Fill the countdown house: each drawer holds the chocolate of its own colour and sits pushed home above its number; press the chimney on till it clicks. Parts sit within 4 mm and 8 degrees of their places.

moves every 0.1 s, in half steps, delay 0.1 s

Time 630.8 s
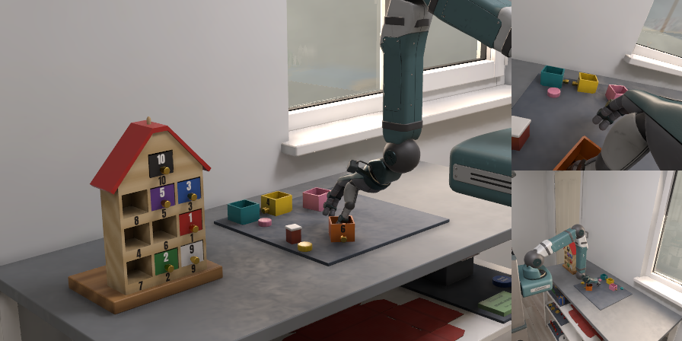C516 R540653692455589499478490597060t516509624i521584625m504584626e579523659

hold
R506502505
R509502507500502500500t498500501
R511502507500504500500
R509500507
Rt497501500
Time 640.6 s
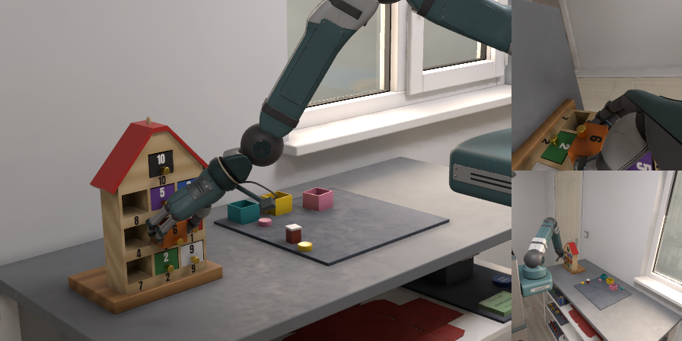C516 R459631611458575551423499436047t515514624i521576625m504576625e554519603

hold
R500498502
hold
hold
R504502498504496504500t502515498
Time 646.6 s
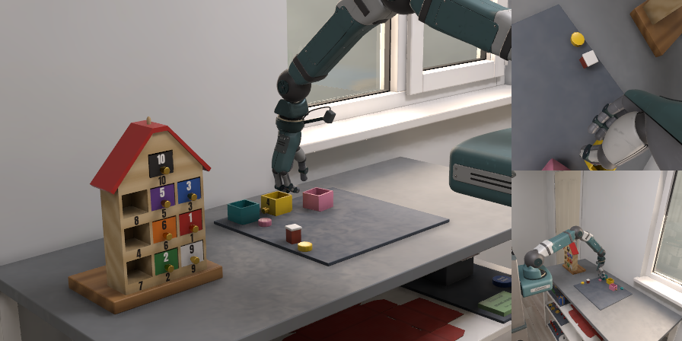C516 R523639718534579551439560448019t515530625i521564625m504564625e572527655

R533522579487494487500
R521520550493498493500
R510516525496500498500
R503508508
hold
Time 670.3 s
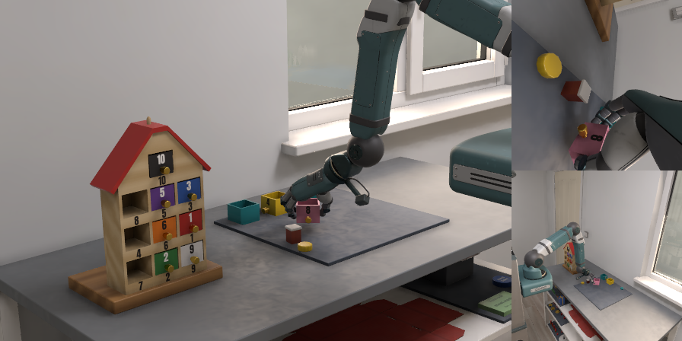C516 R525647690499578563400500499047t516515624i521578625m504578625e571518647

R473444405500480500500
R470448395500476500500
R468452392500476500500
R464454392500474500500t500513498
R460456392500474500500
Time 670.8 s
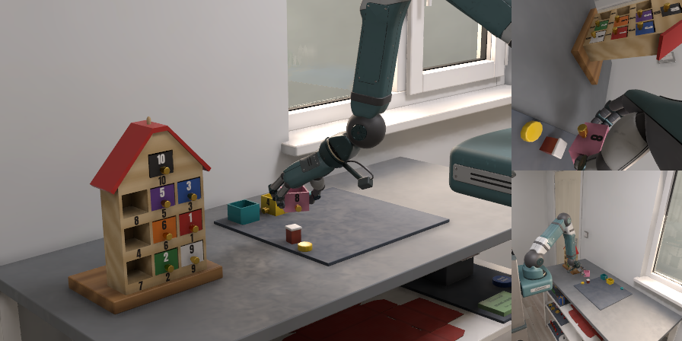C516 R517633663486578562403500478047t516515624i521578625m504578625e572504630

R456458391500474500500
R452462391500474500500
R446464392500474500500
R442466394500474500500
R436468395500474500500
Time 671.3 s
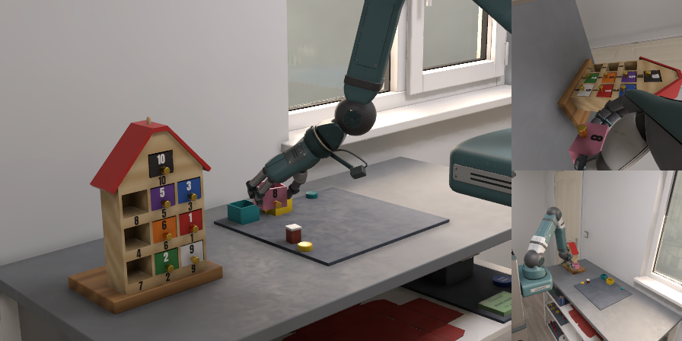C516 R505623638473577557410500457047t515515624i521577625m504578625e573498617

R431474397498476500500
R425476400498478500500
R421480402500478500500
R417484406500480502500
R412488409498482502500
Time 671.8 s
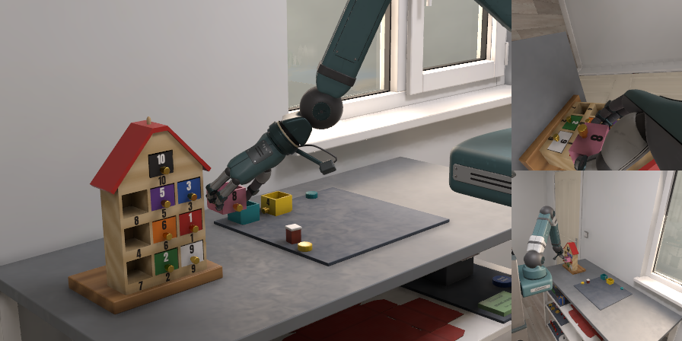C516 R482616610461577550422501438047t515515624i521577625m504578625e570498603

R408492415498484500500
R405496423500486500500
R411498443500490502500
R425498467
R449498491
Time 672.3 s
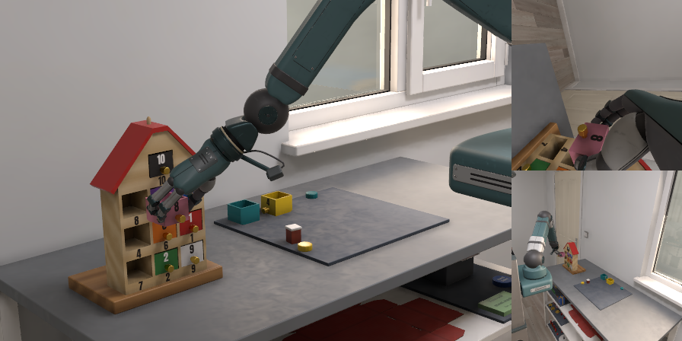C516 R460615594456577546428501430047t515515624i521577625m504578625e563506597

R471500507500502502500
R489500509
hold
hold
hold
R496500502
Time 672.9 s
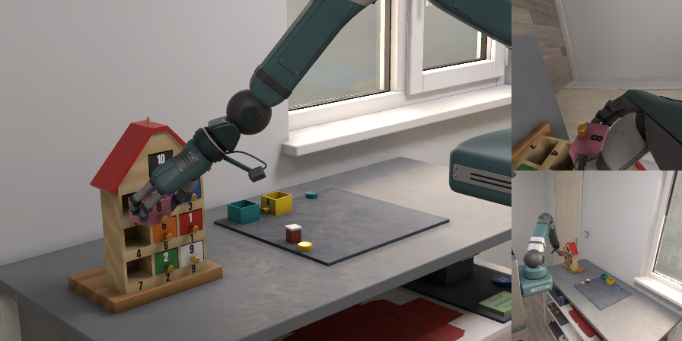C516 R455615595456577546428500431047t515515624i521577625m504578625e560510597

R493498505498502500500
R491498507496504498500
R491500507
R491500507
R491500507500500500500
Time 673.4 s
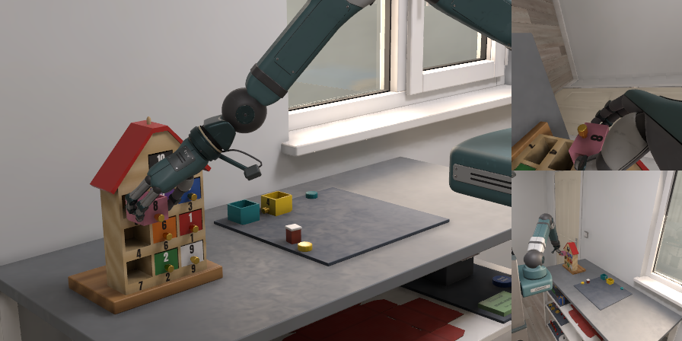C516 R453615596458578546426500432047t515515624i521577625m504578625e559511597

R493500509
R493500509500500502500
R493498509500500502500
R493498509
R493500509500500500500t499513498
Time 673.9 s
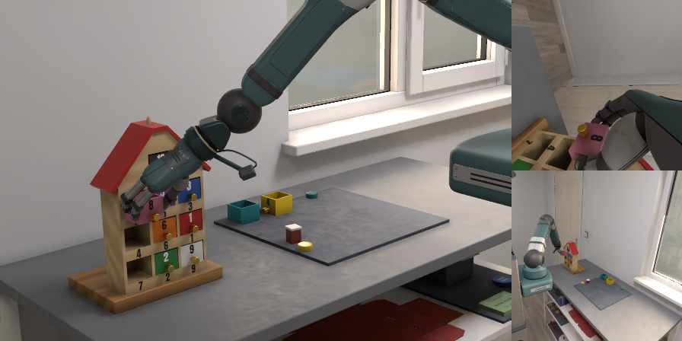C516 R451615598458578546426500433047t515515624i521577625m504578625e558513598

R493502509
R493500509500500500500
R493498509
R493500509500500500500
R493500509
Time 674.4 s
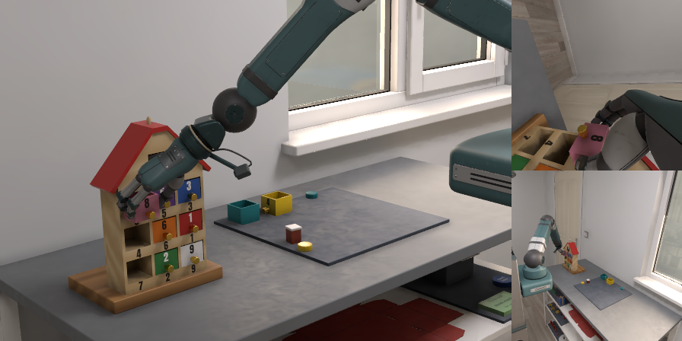C516 R449615601458578547425500434047t514515624i521577625m504578625e557514599

R493500507500500502500
R493498507500500502500
R495498506500500500500
hold
R500500500500500500500t501514499
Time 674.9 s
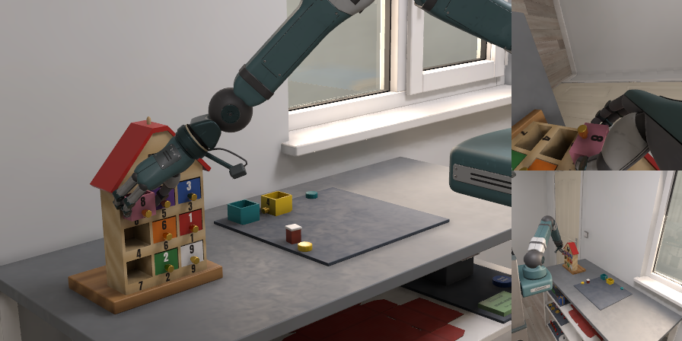C516 R447615602458577548425500434047t514515624i521577625m504578625e556515600

hold
Rt501511499i500493499m500496499
Rt500504500i500498500m500498500
Rt500499500i500501500m500501500
Rt500497500i500503500m500503500
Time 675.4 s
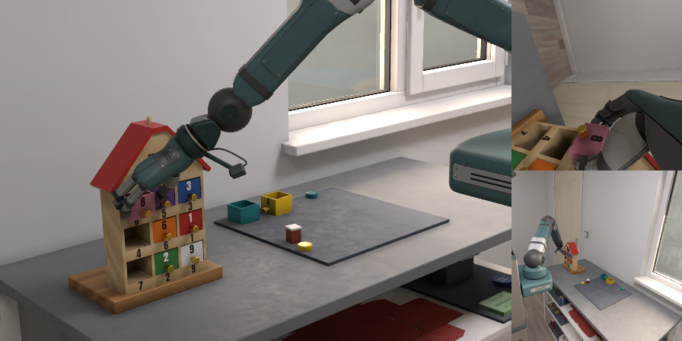C516 R447615602458577548425500434048t514515624i521577625m504578625e556515600

Rt500496500i500505500m500505500
hold
hold
hold
R502500500t501500500
R509500491500498500500
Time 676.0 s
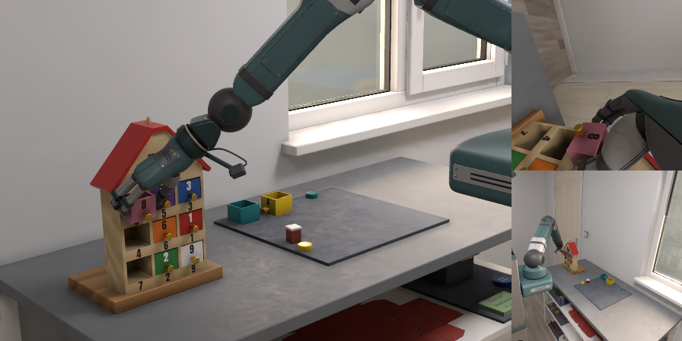C516 R447615602458577548425500434057t514510625i521583625m504583626e556515600

R520500480
R531498471494500499500
R539498472488506499500
R535498487478516500500i500501500
R528498505470524499500
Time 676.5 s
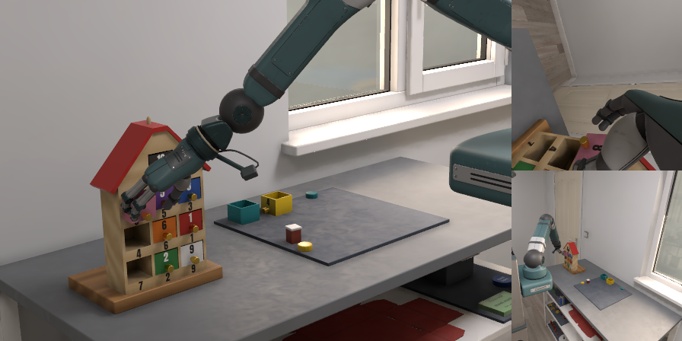C516 R453615597459579545424497435057t515510625i521583625m504583626e559511598

R513498515476522498500
R498498520486514499500
R490500519494508499500
R489500515498504500500
R486500517500504500500
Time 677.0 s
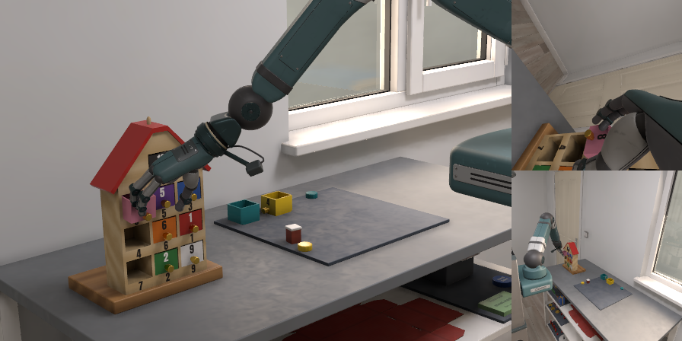C516 R456615600466587536415488449058t515510625i521583625m504583626e560510600

R482500522500504500500
R482500522
R486500517500502500500
R493498509
R498498504
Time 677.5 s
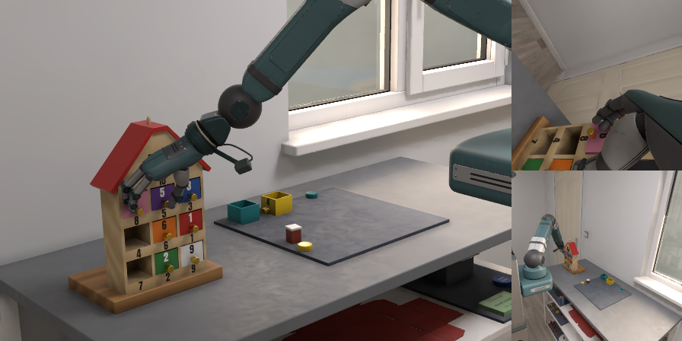C516 R452615604467587537413488451058t515510625i521583625m504583626e558512602

hold
hold
R517500492500498500500t500511500i500489500m500489500
R538500485502496498500t500512500i500488500m500488500
R566500500509492495500t500511500i500488500m500487500
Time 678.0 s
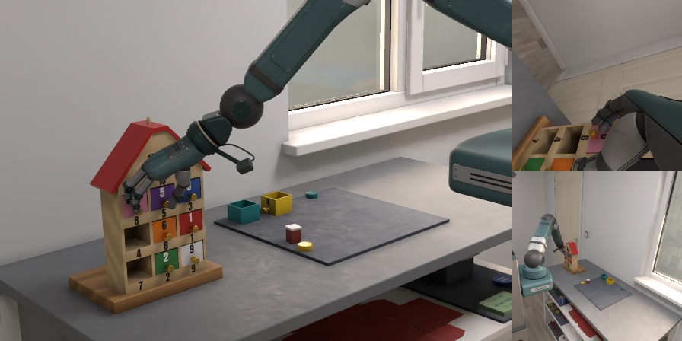C516 R455615603467587537414488450042t515518625i521575625m505575626e560510601

R592504525515492489500t500511500i500489500m500489500
R602506550517494488500t500509500i500495500m500494500
R600506568518496484500t500504500i500495500m500496500
R588510585518498482500i500498500
R575514600518498482500t500505498i500495499m500497499
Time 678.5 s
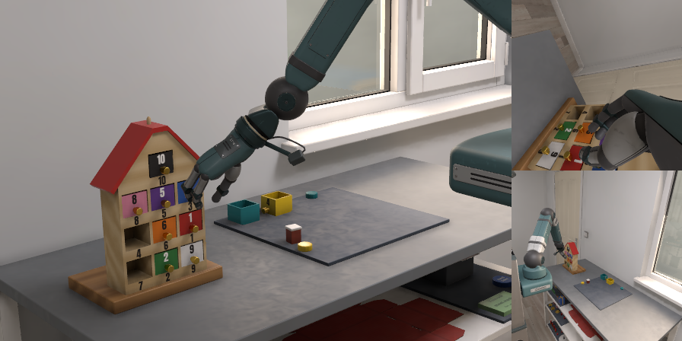C516 R478616614473584547417504445022t515528625i521565625m505565626e568501604

R556520612518500482500t500503499i500499499m500499499
R539524620516502479500t500501500i500500501
R522526625514502479500i500501501
R512528628514502481500
R504530629512500481500
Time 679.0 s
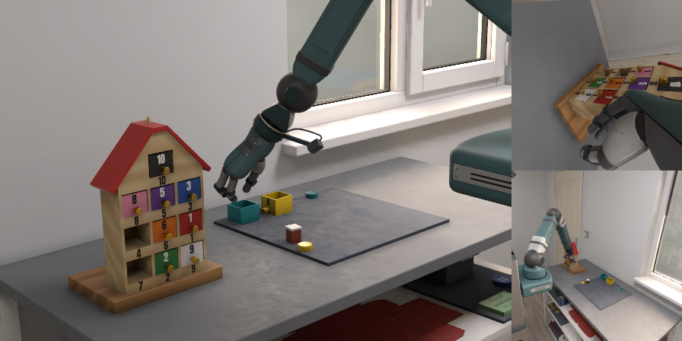C516 R490623648489579560419528448019t515530624i521564626m505563625e569502618

R496530628510500481500
R490532626508500483500
R488532625508498483500
R486532625508496483500
R484534623505496484500
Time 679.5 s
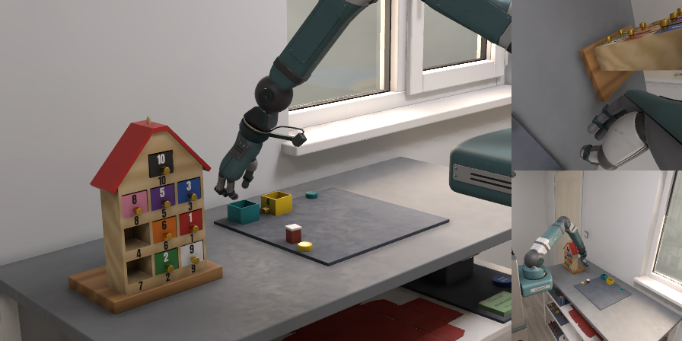C516 R488631682501575566427546449019t515530624i521564626m505563625e563517634

R484536621504496484500
R487538615503494486500
R489538597503494488500
R491536577501494490500
R494528546
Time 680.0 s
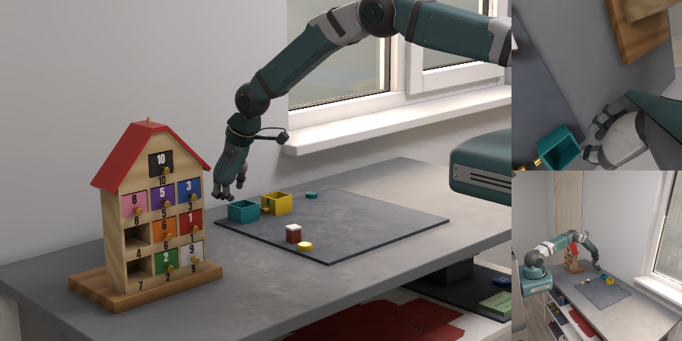C516 R484641709508573567436556447019t515530624i521564626m505563625e559542648

R498522522
hold
R502504502
hold
R500500500500498500500
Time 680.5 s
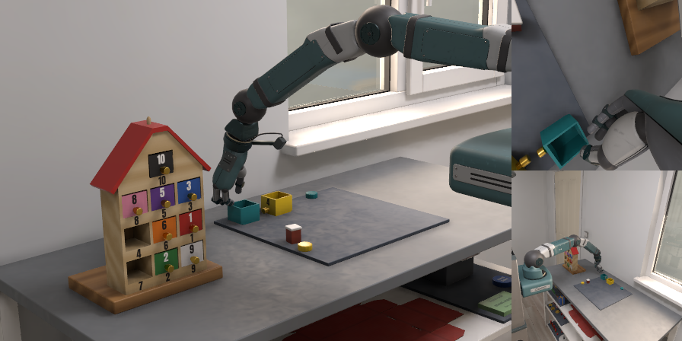C516 R484645712508573568437556447019t515530624i521564626m505563625e559547649

hold
R500498500500500500500
hold
R500500500
R502500498500494498500
R504498498503486492500
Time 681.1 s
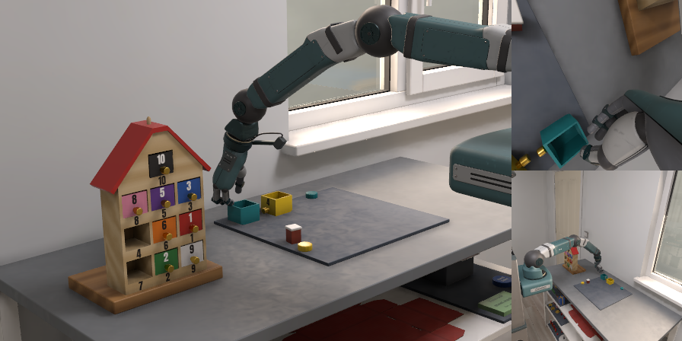C516 R484644712507573568438557446019t515530624i521564626m505563625e559546649

R510494501503472486500
R516490502506454478500
R522488500505442472500
R524488500503436472500
R526488504501432472500
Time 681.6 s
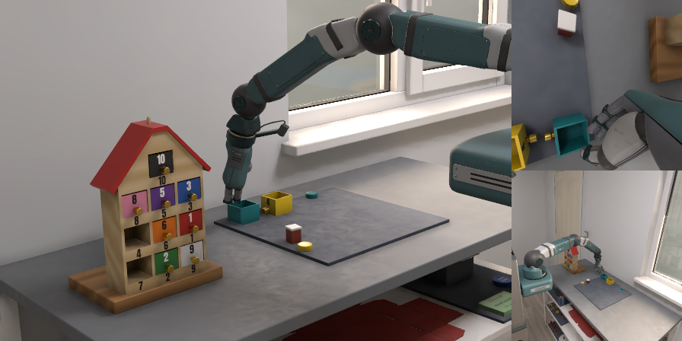C516 R488642712490570571479568430019t515530624i521564626m505563625e560545650

R526490504498432474500
R526490506496434476500
R524490506494434477500
R522498506494440481500
R518510506493450485500
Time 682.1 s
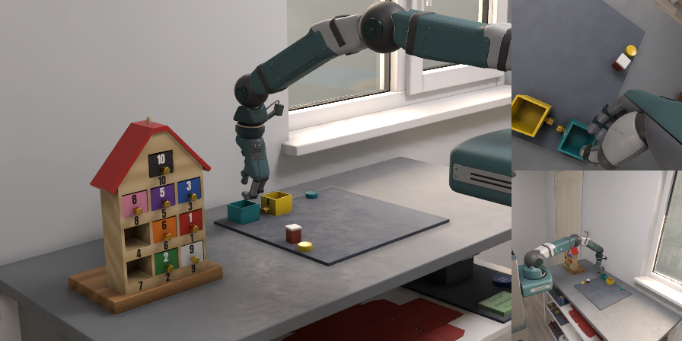C516 R493640713466577554538564433019t515530624i521564626m505563625e561545652

R512518503493468491500
R504520500496484496500
R502516500
hold
R500502500500500500500
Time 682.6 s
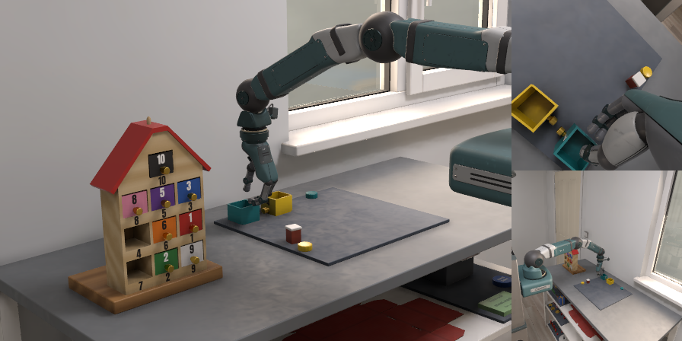C516 R495644713461580546551560439019t515530624i521564626m505563625e562550653

hold
hold
R509496489
R520494478
R520490478
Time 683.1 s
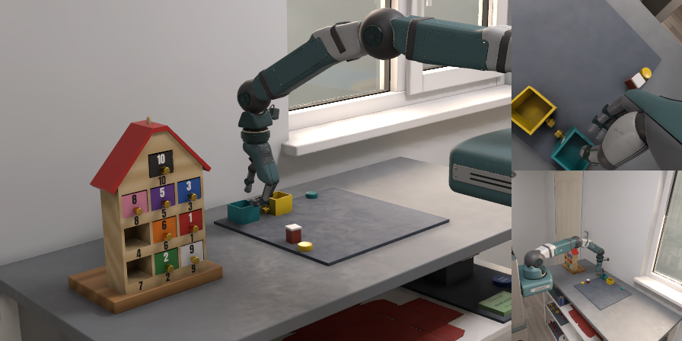C516 R496644711461580546551560439019t515530624i521564626m505563625e562548653

R511494487
R493506507
R480522524
R482540522
R491548511
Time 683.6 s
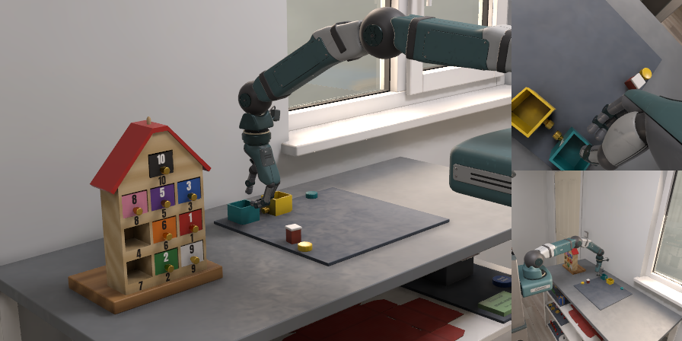C516 R495647712462580546552560439019t515530624i521564626m505563625e561552654

R498540504
R498524502
R500512500
R500504500
hold
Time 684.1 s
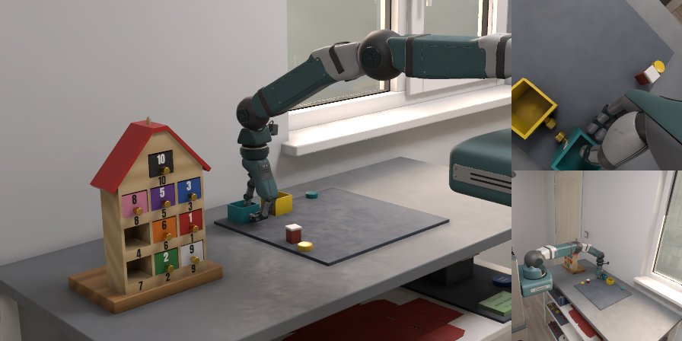C516 R495654713461580546551560439019t515530624i521564626m505563625e561558654

Rt500505500i500494500m500496501
hold
Rt500505500i500494500m500496500
Rt500504500i500493500m499494500
Rt500504500i500494500
Rt500499500i500499499m500495500
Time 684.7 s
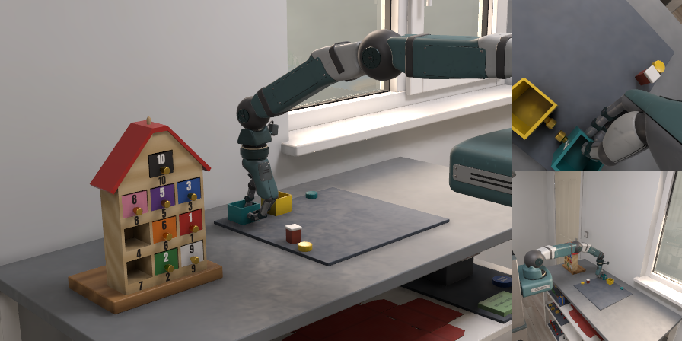C516 R495654713461580546551560439008t515535625i521557626m504558625e561558654

Rt500501500i500499499
Rt500503499i500497499m500499499
R500496500
R500482500
R500464500
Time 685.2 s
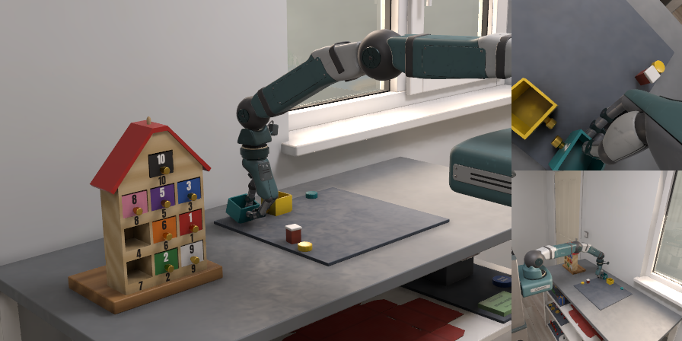C516 R495653713461580546551560439002t515537624i521553626m504554625e561558654

R500446500
R500438500
R500450500
R502470500
R502488500
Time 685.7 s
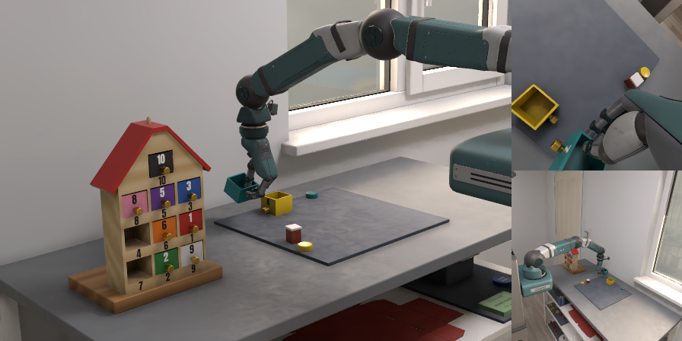C516 R495640713461580546551560439002t515537624i521553626m504555625e562547653

R500496500
hold
hold
R504500498500512500500
R509500495500526500500
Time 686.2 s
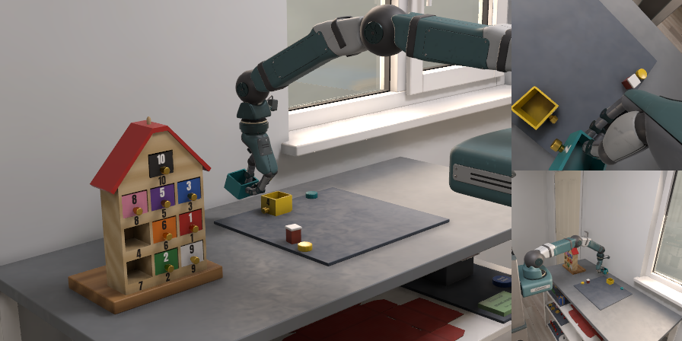C516 R495639713462580546551560438002t515537624i521553626m504555625e562546653

R513502489500546500500
R519504486500562502500
R523504486502572502500
R523504486500576502500
R523506486500578502500
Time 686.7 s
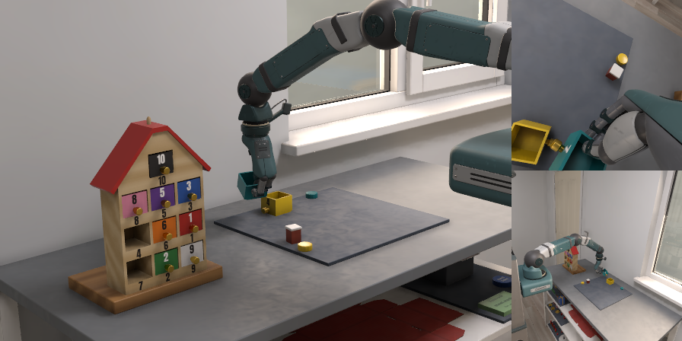C516 R500640710490579560512561422002t515537624i521553626m504555625e562542652

R523506488500580502500
R523506490498580502500
R523506490498580502500
R523508490498582502500
R525510492500582502500
